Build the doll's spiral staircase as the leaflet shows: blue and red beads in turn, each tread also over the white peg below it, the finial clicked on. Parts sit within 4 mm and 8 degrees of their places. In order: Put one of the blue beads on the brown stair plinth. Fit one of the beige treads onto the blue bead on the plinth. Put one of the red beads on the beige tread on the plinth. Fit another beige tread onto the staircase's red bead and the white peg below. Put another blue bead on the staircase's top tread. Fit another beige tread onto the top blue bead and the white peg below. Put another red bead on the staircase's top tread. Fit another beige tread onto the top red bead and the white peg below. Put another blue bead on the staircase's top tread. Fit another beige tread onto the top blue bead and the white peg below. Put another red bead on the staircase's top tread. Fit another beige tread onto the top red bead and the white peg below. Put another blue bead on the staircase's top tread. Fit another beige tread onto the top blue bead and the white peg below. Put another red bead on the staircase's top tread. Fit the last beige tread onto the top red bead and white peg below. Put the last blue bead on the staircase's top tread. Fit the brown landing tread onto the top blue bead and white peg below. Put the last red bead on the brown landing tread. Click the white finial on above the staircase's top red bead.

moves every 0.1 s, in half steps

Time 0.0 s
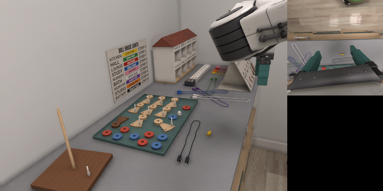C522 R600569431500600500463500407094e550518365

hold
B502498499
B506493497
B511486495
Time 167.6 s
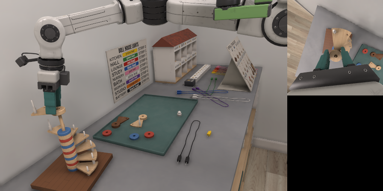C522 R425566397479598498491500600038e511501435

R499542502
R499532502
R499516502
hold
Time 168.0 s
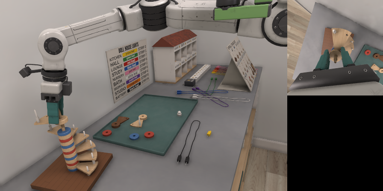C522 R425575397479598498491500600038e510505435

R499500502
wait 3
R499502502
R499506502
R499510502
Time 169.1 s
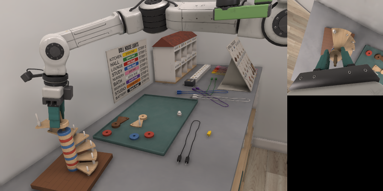C522 R425578397479598498491500600038e510507435

R499508502
R499510502
R500510500
R500510500
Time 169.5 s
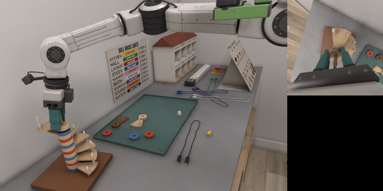C522 R425580397479598498491500600038e510508435

R500510500
R500508500500500500514
hold
hold
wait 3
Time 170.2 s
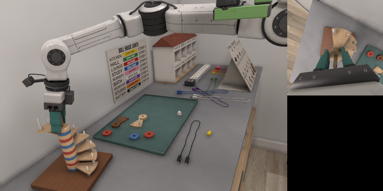C522 R425582397479598498491500600038e510509435

hold
hold
hold
hold
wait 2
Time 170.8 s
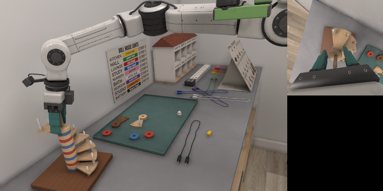C522 R425582397479598498491500600052e510509435

R508476502
R518450506499498502500
R542434520499492506500e539442551
R569440537498486511500
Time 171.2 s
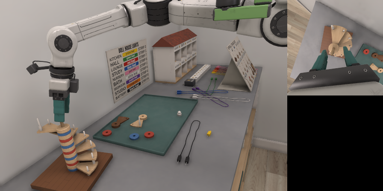C522 R430573399477597497489500599052e514502441

R589470553498480515500
R598506563497474517500
R600532567494472518500
R599544564493472516500
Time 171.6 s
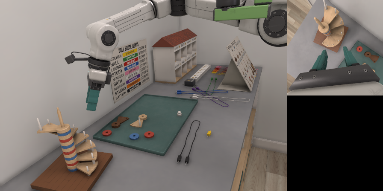C522 R450572412466594490472500596052e535497463

R595554564492474516500
R590558563492474516500
R589562562492474516500
R587564561492476514500
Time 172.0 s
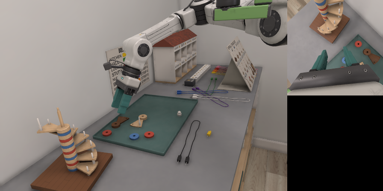C522 R472586427457587477452499588052e561508480

R585570560490478513500
R582572558490478513500
R574572551492480509500
R560566543495484509500
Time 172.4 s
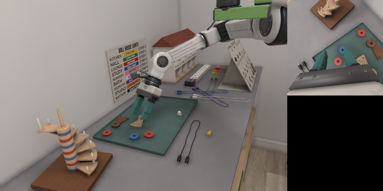C522 R488601439454582465439500579052e588528485

R543556530496490507500
R526540518498494503500
R511522509
hold
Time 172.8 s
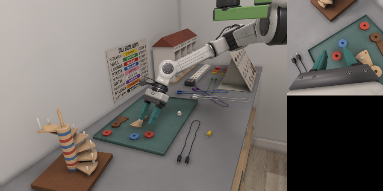C522 R493609442453580462436500577052e598539483

hold
hold
hold
R501518498
R502538497
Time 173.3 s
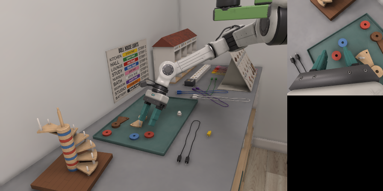C522 R493611442454580462436500577052e597539483

R501554498
R500558500
R501550498
R501534498
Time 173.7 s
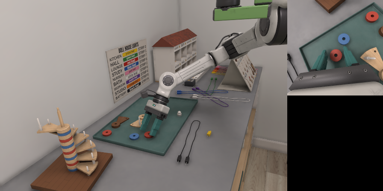C522 R493623442454580462436500577052e597547481

R500516500500500500500
R500506500
R500500500
R500500500500500500479
hold
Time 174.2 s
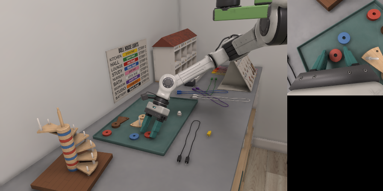C522 R493624442454580461436500577052e596549480

hold
R500498500
hold
hold
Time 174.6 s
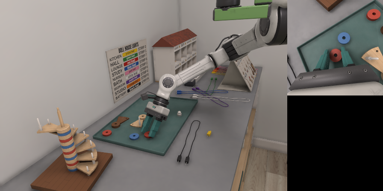C522 R493624442454580461436500577038e596549480

hold
hold
R500500500500500500492
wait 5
R500476500
R498450499
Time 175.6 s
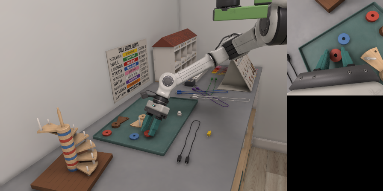C522 R493621442454580462436500577038e597548480

R495422497500498500500
R487404490
R473396479500494500500
R460396469500490500500
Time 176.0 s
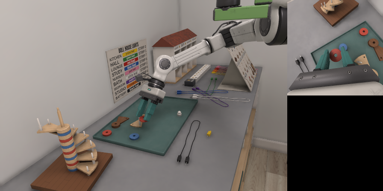C522 R489600439455580460434500575038e594535484

R448400462500488500500
R441406458500488500500
R434412454500488500500
R429416451499488502500
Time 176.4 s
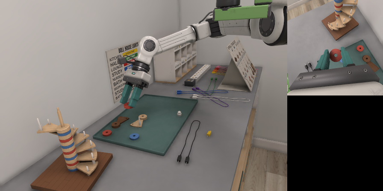C522 R476580430459580457427500568038e579523484

R425424446499486502500
R423430445500486500500
R420436443500488500500
R416442441500488500500
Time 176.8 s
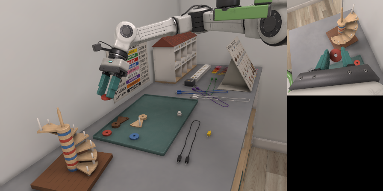C522 R459566417464580452421500561038e559516479

R411452438499488502500
R411460435499490502500
R411472435500492500500
R413484439502492501500
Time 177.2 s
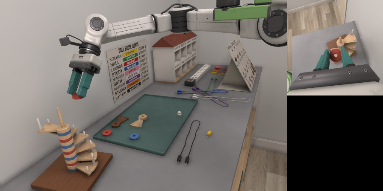C522 R440558404468580449416501554038e537514468

R426498449
R442506461501498503500
R460508474
R475508483500500500500
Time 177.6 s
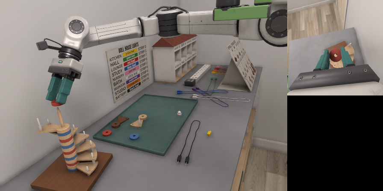C522 R428559396468580449415500552038e525515456

R490506494
hold
hold
R500498500
hold
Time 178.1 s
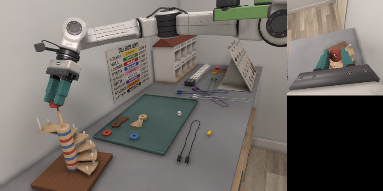C522 R427560395468580449415500552038e523516455

hold
hold
R501512498
R501524498
R501532498
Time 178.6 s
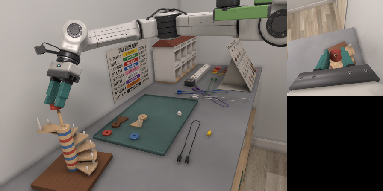C522 R427562395469580449415500553038e523517455

R500536500
R500550500
R500560500
R500556500
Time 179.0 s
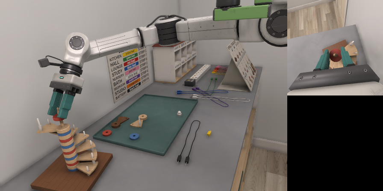C522 R427571395469580449415500552038e523523455

R502542501500500500514
R500522500
R500506500
hold
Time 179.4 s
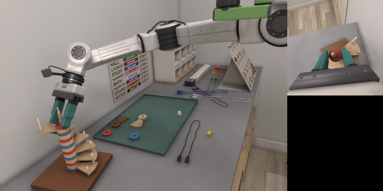C522 R427579395469580449415500552048e523527454

hold
hold
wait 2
R509480512
R521462531
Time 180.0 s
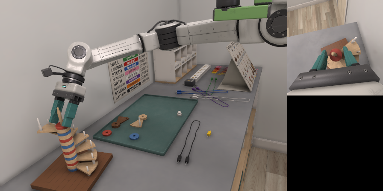C522 R428577396469580449415500552052e524526455

R538452558503496499500
R553456578507492497500
R566476595510486494500
R571498603513482494500e557480545
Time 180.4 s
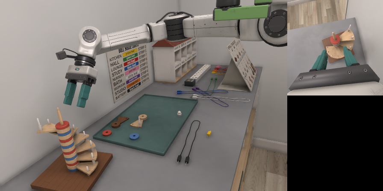C522 R439569412473583451412499548052e534520465

R573520604514482492500e553486541
R576532603514482492500
R575542601514480492500
R574548598516480493500
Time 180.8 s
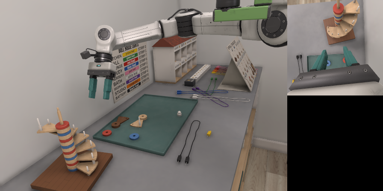C522 R454575434483589457406499535052e546519473

R571554596517480494500
R571556596517482494500
R569558595517482494500
R568562592515482495500
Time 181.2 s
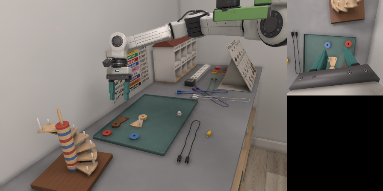C522 R470587455492594467402499522052e556521478

R567564591514482497500
R564568587515484498500
R557566576514486499500
R548562564511488497500
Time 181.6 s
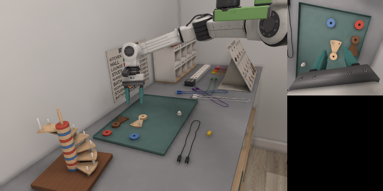C522 R483602473497597476400499510052e565526481

R533550546508492498500
R520538526
R507520511
hold
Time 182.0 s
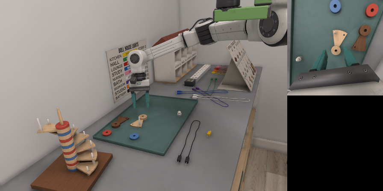C522 R488610480499598479400500506052e567529481

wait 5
R501500498
hold
hold
hold
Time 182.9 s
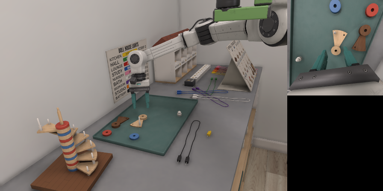C522 R488610480499598479400500506052e567529481

R501516498500498500500
R502534497
R501548498
R500552500
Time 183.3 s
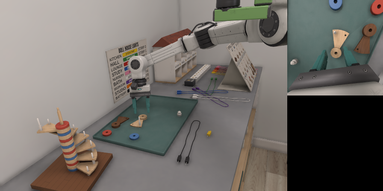C522 R488618479499598479400500505052e567533481

R500544500
R500530500
R500514500
hold
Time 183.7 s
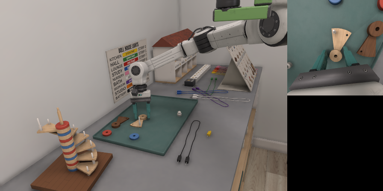C522 R488624479499598479400500505052e565537479

R501500498
R501500498500500500479
hold
hold
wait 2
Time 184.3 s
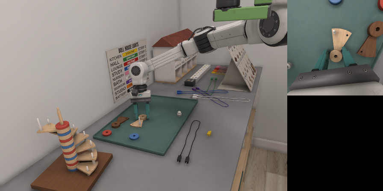C522 R488624479499598479400500505039e565537479

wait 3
R500498500500500500492
hold
hold
R500500500
hold
hold
R500476500
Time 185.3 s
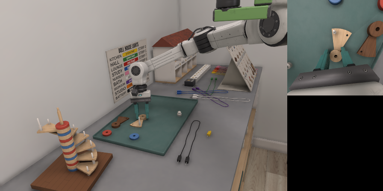C522 R488624479499598479400500505038e565537479

R499448497
R493418491500504500500
R485400479500508500500
R471396462500516500500
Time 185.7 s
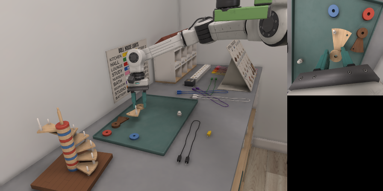C522 R487608477498598479400500508038e567528481

R458402445500522500500
R449410433500526500500e466438494
R446418426500528500500
R440424420498528499500
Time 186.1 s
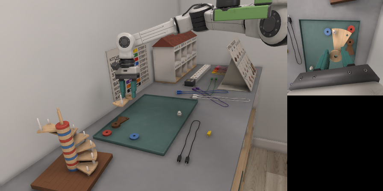C522 R477589464494598481404500527038e561515480

R438428416497530501500
R438434416500530500500
R436436415500530500500
R434442412499532502500
